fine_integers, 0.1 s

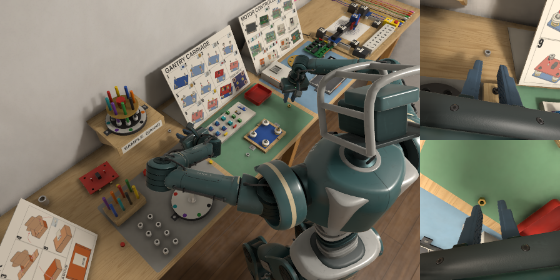R 564 -184 918, 10 -2 -100, 20 98 0, 24. L 556 324 914, 84 31 -44, 34 -94 -1, 23. Base. Camera -279 531 1946, 58 -23 -78, -37 -93 0
56442,-18424,91804,2998,30272,-89,2405,55593,32377,91444,-24845,-4219,-15387,2340,0,0,0

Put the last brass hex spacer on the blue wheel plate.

58179,-20290,89810,1455,31270,108,2405,55609,32378,91437,-24844,-4222,-15389,2340,-1,-6,-1
